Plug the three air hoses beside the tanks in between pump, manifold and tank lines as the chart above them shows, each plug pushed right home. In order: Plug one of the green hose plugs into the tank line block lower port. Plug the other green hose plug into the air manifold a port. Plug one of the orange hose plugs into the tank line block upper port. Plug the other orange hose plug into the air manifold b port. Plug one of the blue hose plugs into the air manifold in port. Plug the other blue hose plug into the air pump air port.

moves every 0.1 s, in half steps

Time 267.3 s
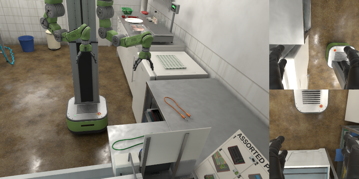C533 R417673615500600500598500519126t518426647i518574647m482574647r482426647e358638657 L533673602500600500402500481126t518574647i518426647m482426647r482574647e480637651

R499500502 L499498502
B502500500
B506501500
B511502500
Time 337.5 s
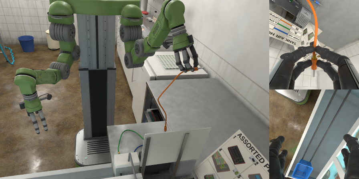C533 R391673435500600501561500421126t518426647i518574647m482574647r482426647e401638506 L565585437540585465567500574000t518508645i518494645m482489646r482512646e522591504

L493472496498506499500
L496484499
hold
hold
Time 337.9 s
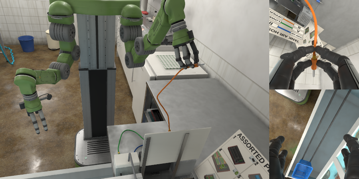C533 R391673435500600501561500421126t518426647i518574647m482574647r482426647e401638506 L565581436539584463569500573000t518508645i518494645m482489646r482512646e522589503

hold
hold
hold
hold
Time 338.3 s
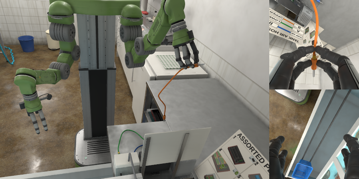C533 R391673435500600501561500421126t518426647i518574647m482574647r482426647e401638506 L565581436539584463569500573000t518508645i518494645m482489646r482512646e521589503

hold
hold
hold
hold
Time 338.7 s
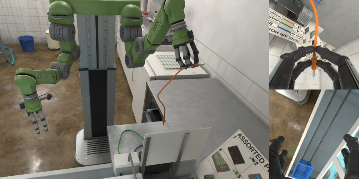C533 R391673435500600501561500421126t518426647i518574647m482574647r482426647e401638506 L565581436539584463569500573000t518508645i518494645m482489646r482512646e521589503

hold
hold
hold
hold
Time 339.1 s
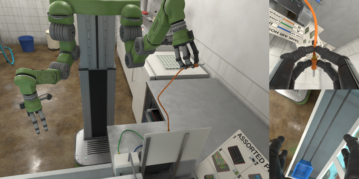C533 R391673435500600501561500421126t518426647i518574647m482574647r482426647e401638506 L565581436539584463569500573000t518508645i518494645m482489646r482512646e521589503

hold
hold
hold
hold
